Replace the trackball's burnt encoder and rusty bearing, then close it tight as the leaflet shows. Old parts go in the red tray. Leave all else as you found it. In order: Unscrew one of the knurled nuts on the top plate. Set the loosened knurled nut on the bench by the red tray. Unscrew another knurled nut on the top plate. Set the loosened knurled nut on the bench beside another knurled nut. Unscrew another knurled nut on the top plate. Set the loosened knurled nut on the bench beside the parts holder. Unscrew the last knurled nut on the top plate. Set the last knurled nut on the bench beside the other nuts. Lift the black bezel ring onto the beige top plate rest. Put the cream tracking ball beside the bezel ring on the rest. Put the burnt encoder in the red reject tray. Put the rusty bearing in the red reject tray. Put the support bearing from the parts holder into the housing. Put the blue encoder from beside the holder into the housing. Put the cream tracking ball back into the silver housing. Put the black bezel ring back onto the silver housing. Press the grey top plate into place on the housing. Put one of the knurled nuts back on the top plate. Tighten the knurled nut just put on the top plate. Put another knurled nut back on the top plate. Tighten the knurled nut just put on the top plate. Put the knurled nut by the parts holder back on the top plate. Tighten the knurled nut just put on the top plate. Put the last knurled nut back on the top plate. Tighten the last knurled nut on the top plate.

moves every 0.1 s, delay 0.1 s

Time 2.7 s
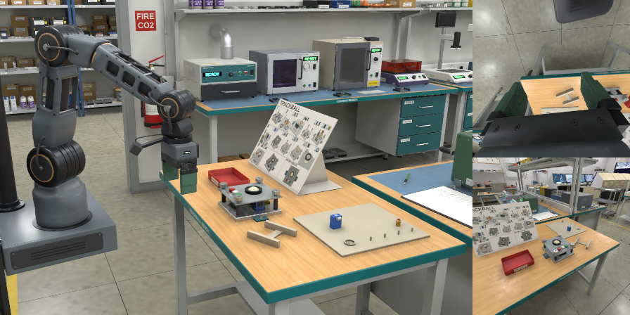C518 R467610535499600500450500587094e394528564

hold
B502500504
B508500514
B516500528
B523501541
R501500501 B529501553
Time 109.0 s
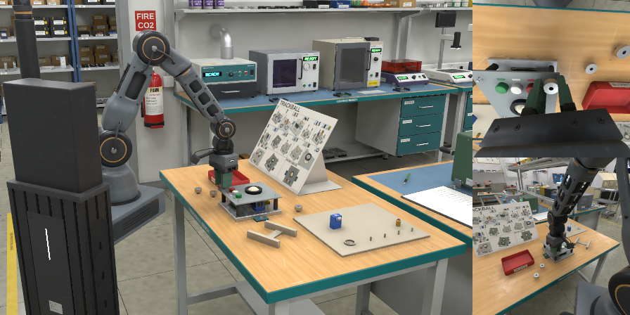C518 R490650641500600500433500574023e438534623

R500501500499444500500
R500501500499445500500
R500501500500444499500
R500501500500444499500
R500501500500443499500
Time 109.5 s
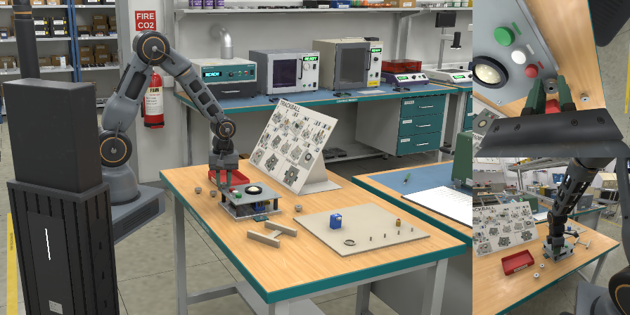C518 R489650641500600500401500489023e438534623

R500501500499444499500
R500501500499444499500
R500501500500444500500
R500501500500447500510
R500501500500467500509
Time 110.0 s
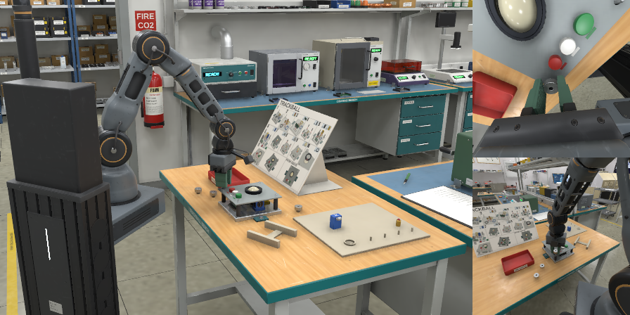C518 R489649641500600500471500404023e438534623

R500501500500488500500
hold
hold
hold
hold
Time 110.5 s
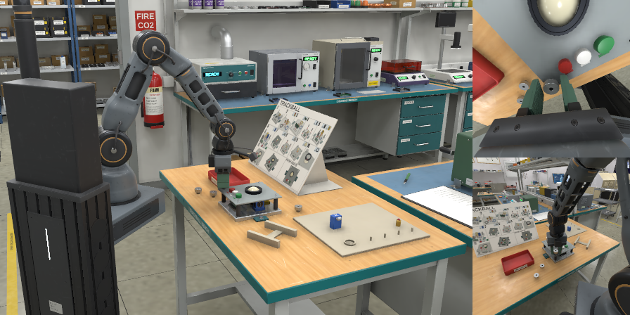C518 R489650641500600500500500400032e438534623

hold
R500500500500524500500
R500500500500547500500
R500500500500555500500
R500500500500556500500
R500500500500557500500
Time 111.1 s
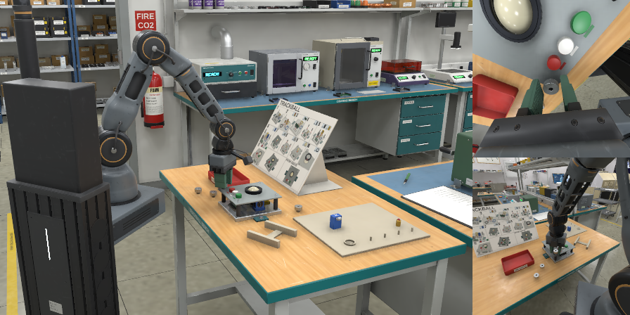C518 R489650641500600500448500415032e438534623

R500500500501557500500
R500500500501556500500
R500499500500556500500
R500500500500557501500
R500500500501556500500
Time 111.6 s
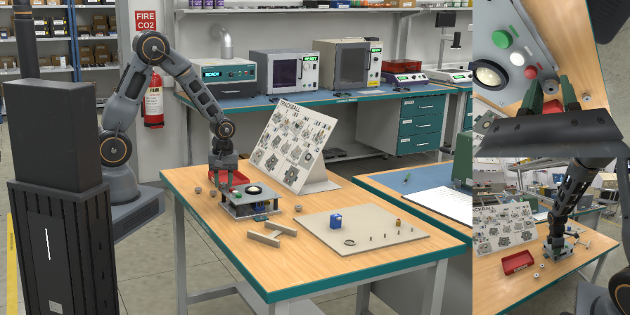C518 R489650641500600500400500504032e438534623

R500500500500556500500
R500500500500556500500
R500500500501556500500
R500500500501556500500
R500500500500557501500
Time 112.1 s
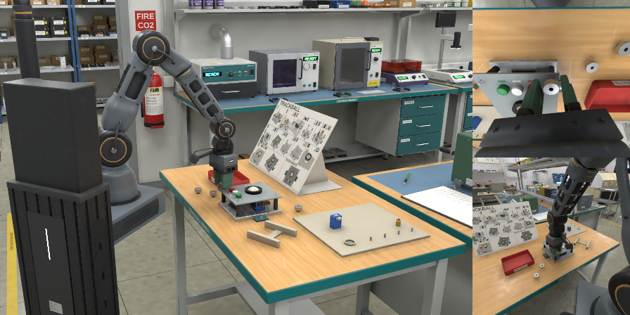C518 R489650641500600500454500589032e438534623

R500500500500557501500
R500500500500556500500
R500500500501556500500
R500500501501556500500
R500500500500557500500
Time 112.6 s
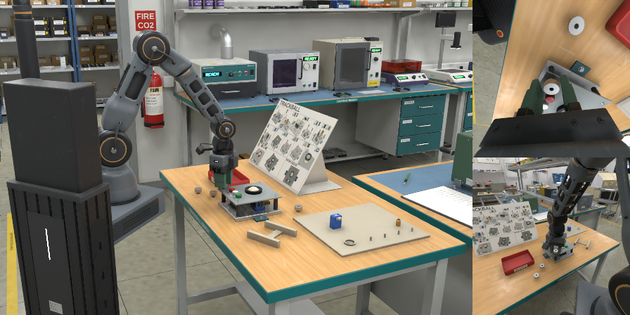C518 R489650641500600500554500584032e438535623

R500500500500557500500
R500500500500557500500
R500500500500556500500
R500500500501556500500
R500500500501556500500
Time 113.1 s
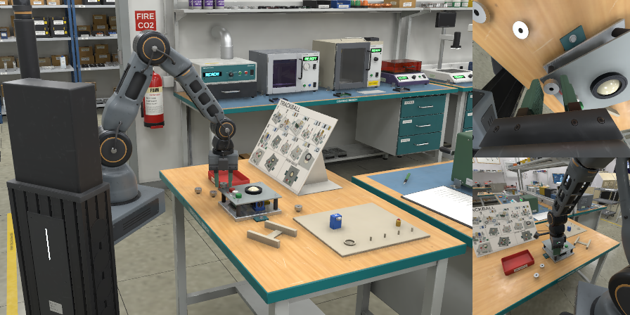C518 R489650641500600500600500493032e438535623

R500500500500553500483
R500500501500532500500
R500500500500511500500
hold
hold
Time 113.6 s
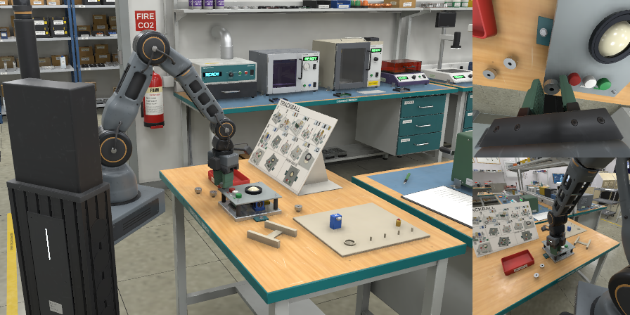C518 R489650641500600500571500429025e438534623

hold
R500500500500496500500
R500500500500477500500
R499500500500456500500
R499500500500445500500
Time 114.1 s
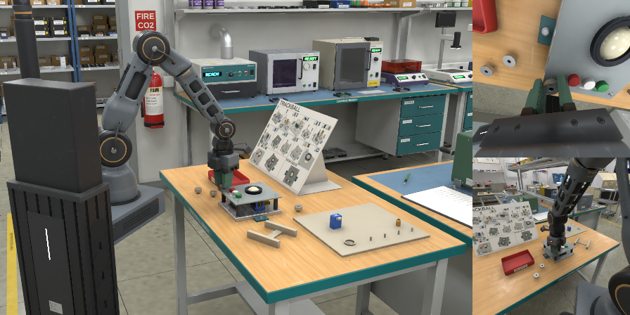C518 R490650641500600500580500440023e438534623

R500500500499443500500
R500500500499444500500
R500500500500444500500
R500500500500444500500
R500500500500443500500
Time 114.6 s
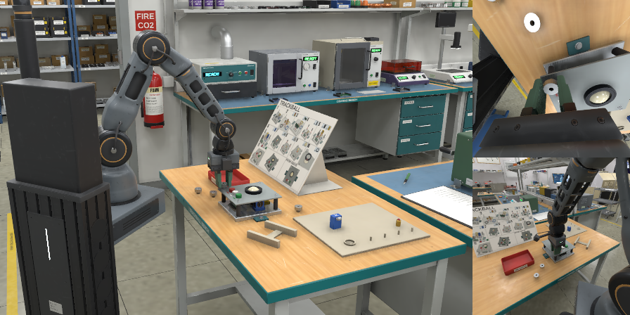C518 R489650641500600500592500539023e439535623

R500500500500443499500
R500500500500443499500
R500500500500444500500
R500500500499443500500
R500500500499443499500
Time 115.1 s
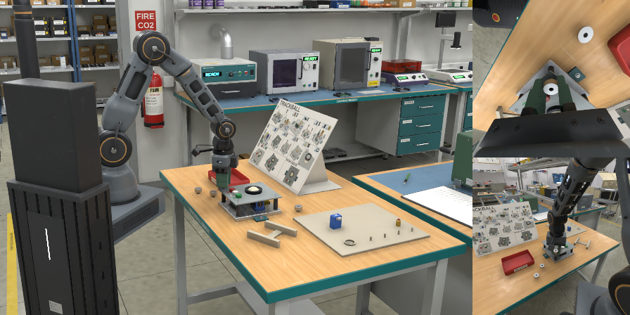C518 R489650641500600500511500599023e439535623

R500500500500443499500
R500500500500444500500
R500500500499444500500
R500500500499443500500
R500500500499444500500
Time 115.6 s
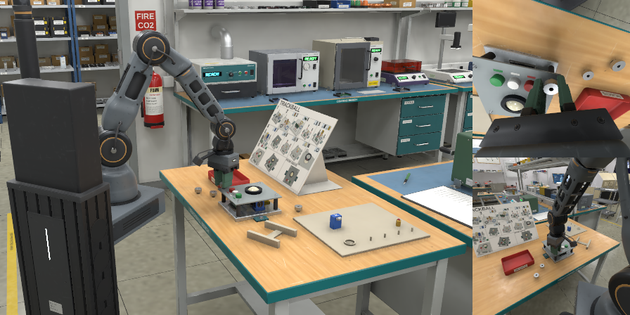C518 R489650641500600500419500558023e438535623

R500500500500444499500
R500500500500444499500
R500500500499443499500
R500500500499443499500
R500500500500444499500
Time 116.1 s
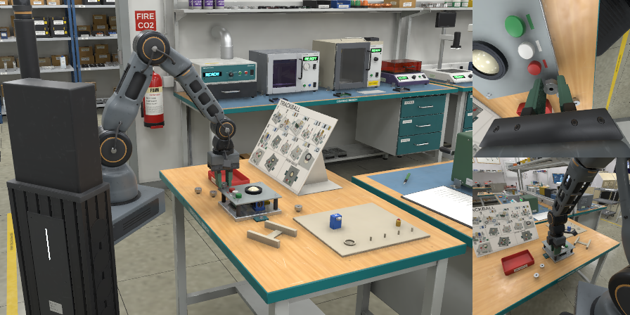C518 R490650641500600500409500458023e438534623

R500500500500444500500
R500500500500443500500
R500500500500447500510
R500500500500467499509
hold
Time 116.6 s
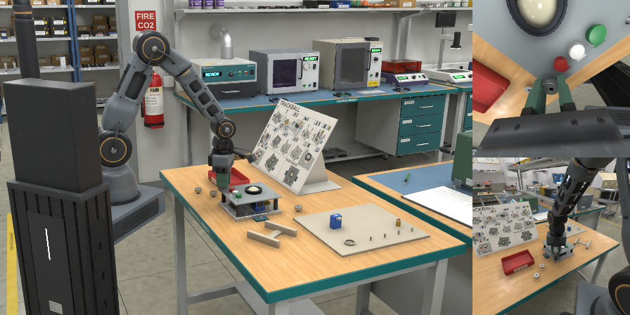C518 R490650641500600500490500401023e438534623

R500500500500498500500
hold
hold
hold
hold
R500500500500524500500
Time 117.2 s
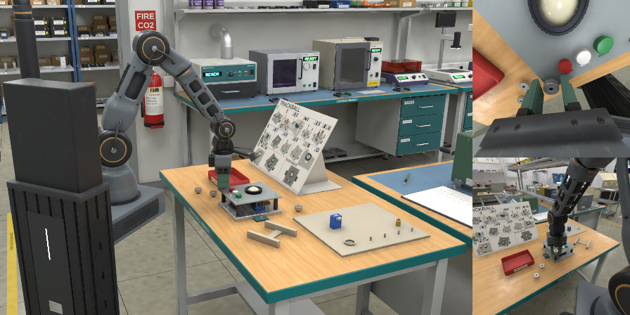C518 R490650641500600500500500400032e438534623

R500500500500547500500
R500500500500555500500
R500500500500556500500
R500500500500556500500
R500500500501557500500
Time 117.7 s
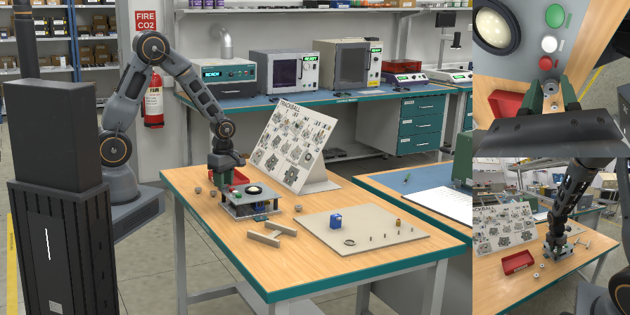C518 R490650641500600500424500435032e438534623

R500500500501556500500
R500500500500556500500
R500500501500557501500
R500500500501556501500
R500500500500556500500
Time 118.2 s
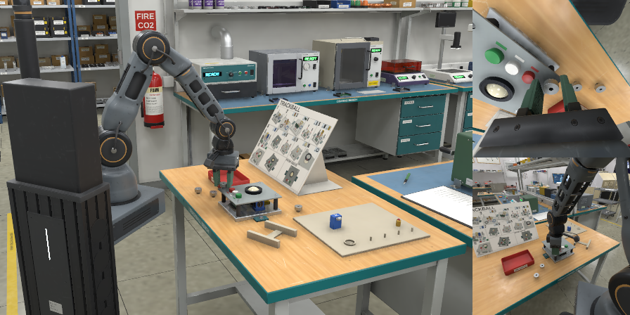C518 R490650642500600500406500535032e438534623

R499500500500557500500
R500500500500556500500
R500500500500556500500
R500500500501557500500
R500500500501556500500
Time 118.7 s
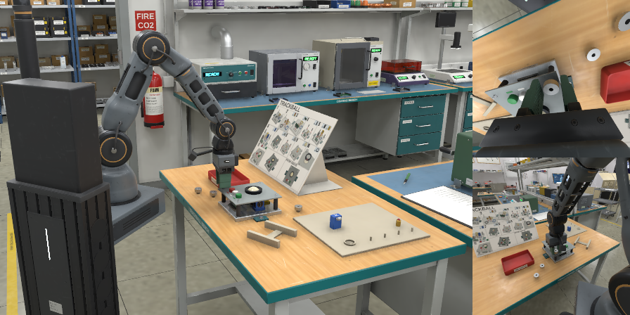C518 R489650642500600500485500599032e438535623

R500500500500556500500
R500500500500556500500
R500500500501556500500
R500500500501556500500
R500500500500556500500
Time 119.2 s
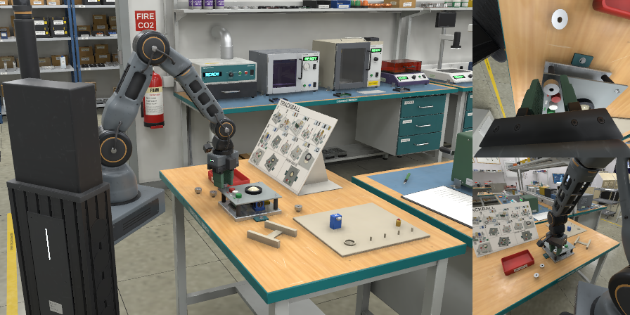C518 R489650641500600500578500562032e438534623

R500500500500556500500
R500500500501557500500
R500500500501556500500
R500500500500556500500
R500500500500553500483
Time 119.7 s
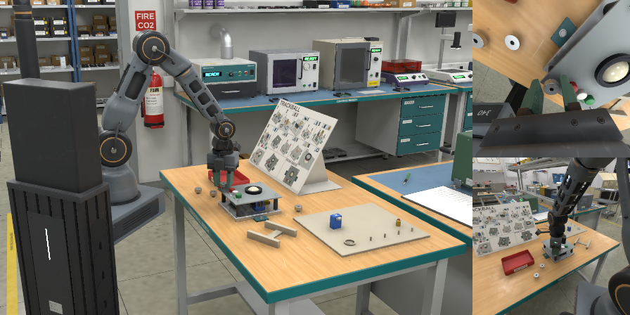C518 R489650641500600500593500463032e438534623

R500500500500534500500
hold
hold
hold
hold
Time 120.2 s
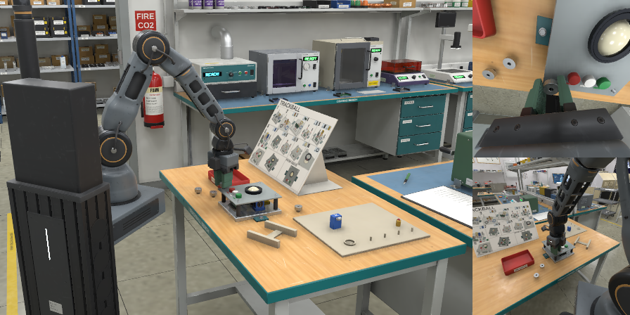C518 R489650641500600500571500429024e438534623

R500500501500496500500
R500500501500476500500
R500500501500454500500
R500500500500444500500
R500500500500441500500
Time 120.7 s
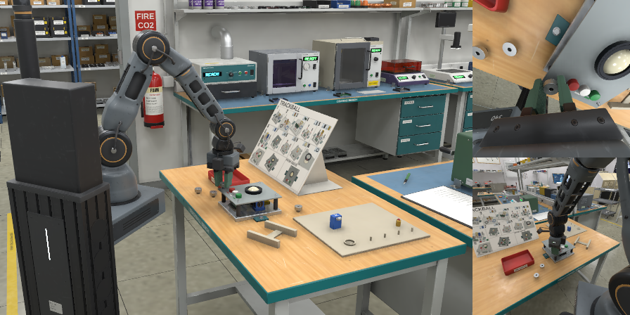C518 R489650641500600500595500468023e438534623

R500500501500442500500
R499500501499442500500
R499500501499442500500
R499500500500442500500
R499500500500442500500
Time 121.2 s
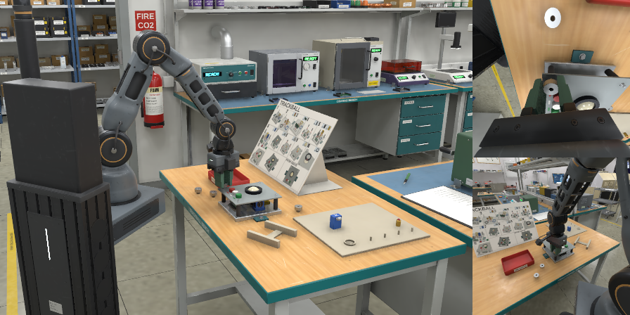C518 R490650641500600500572500569023e438534623

R499500500500441500500
R499500500499442500500
R499500500499442500500
R499500500499442500500
R499500500499443500500
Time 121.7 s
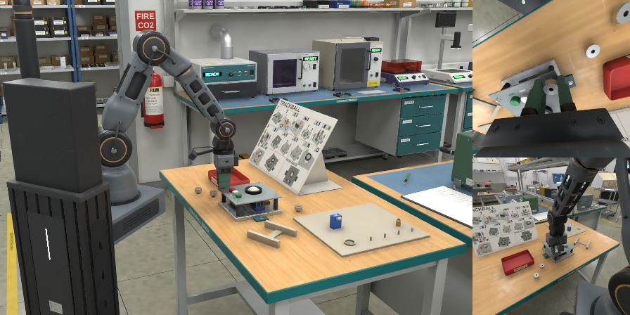C518 R490650641500600500482500598023e438535623

R499500500499442500500
R499500500499441500500
R499500500499442499500
R499500500500446499510
R499500500500466500509
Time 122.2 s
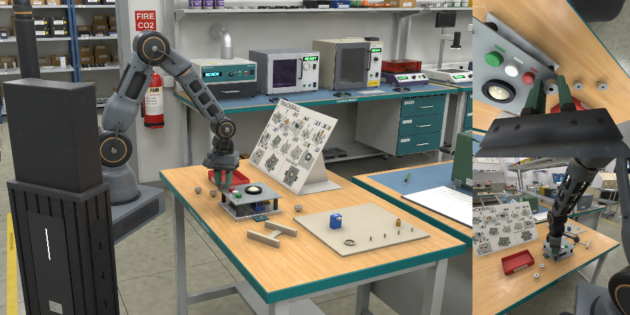C518 R490650641500600500402500520023e438534623

hold
R499500500499498500500
R500500500
hold
hold
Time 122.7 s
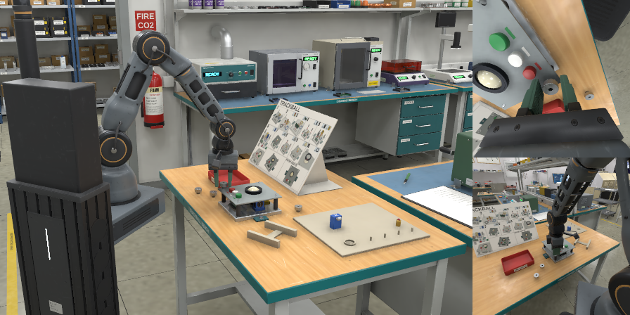C518 R489650642500600499400500499032e438534623

hold
R500500500501525500500
R500500500501549500500
R500500500500557500500
R500500500500558500500
R500500500500558500500
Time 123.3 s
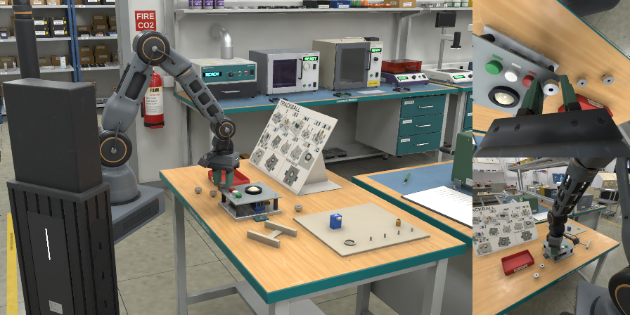C518 R489650641500600500416500554032e438534623

R500500500500559500500
R500500500500558500500
R500500500501558500500
R500500500501558500500
R500500500500558500500
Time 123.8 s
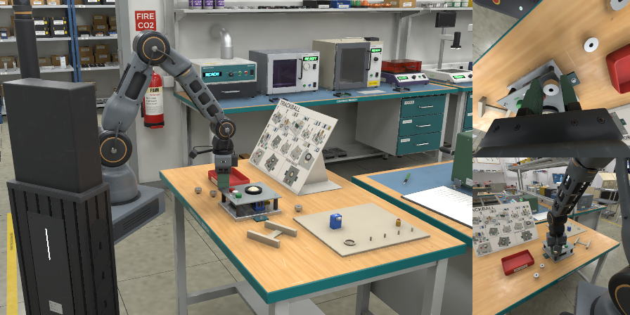C518 R489650641500600500509500600032e438534623

R500500500500558500500
R500500500501558500500
R500500500501559500500
R500500500500558500500
R500500500500558500500
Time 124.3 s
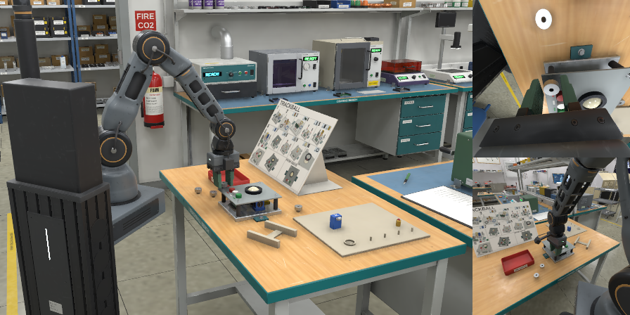C518 R489650641500600500592500538032e438534623

R500500500501557500500
R500500500501558500500
R500500500500555500483
R500500500500534500500
R500500500500512500500
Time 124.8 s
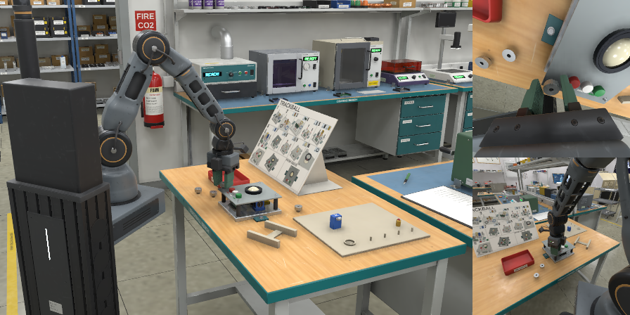C518 R489650641500600500578500437032e438534623

hold
hold
hold
hold
hold
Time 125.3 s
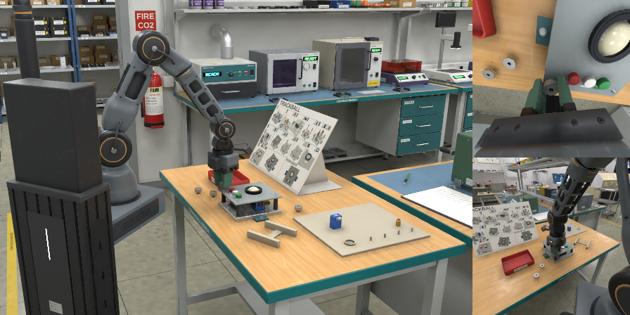C518 R489650641500600500571500429023e438534623

R500500501500496500500
R500500501500477500500
R500500501500456500500
R500500501500446500500
R500500500500443500500
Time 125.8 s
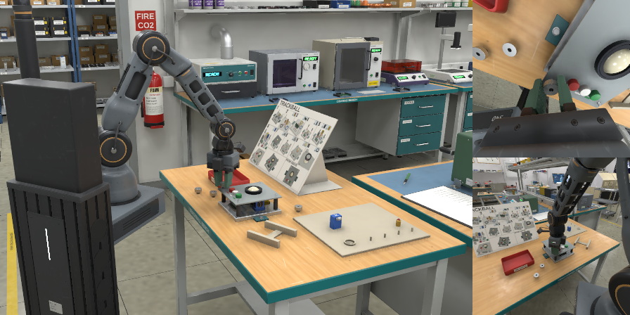C518 R489650641500600500594500466023e438534623

R500500500500443500500
R500500501499443500500
R500500501499444500500
R500500501500444500500
R500500500500444500500
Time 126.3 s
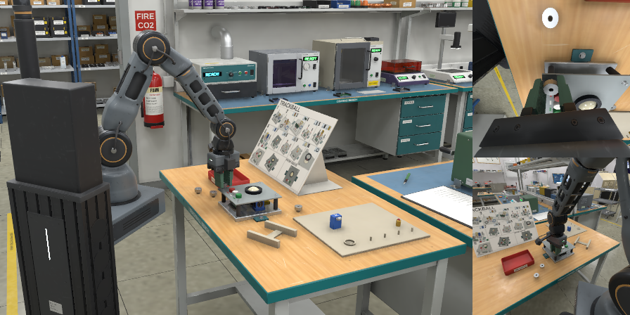C518 R490650641500600500575500566023e439535623

R500500500500444500500
R500500500500443500500
R500500500500444499500
R499500500500444499500
R499500500499444500500
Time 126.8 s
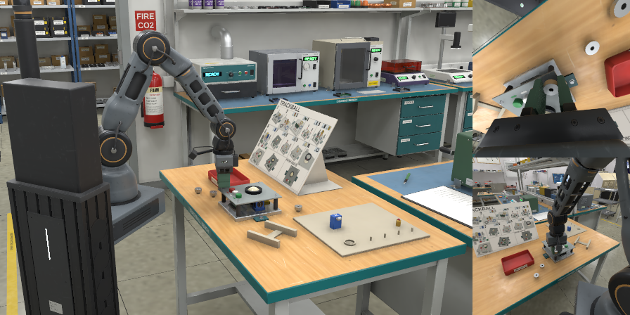C518 R490650641500600500480500598023e439535623

R500500500499443500500
R500500500500443500500
R500500500500444499500
R500500500499444499500
R500500500499444499500
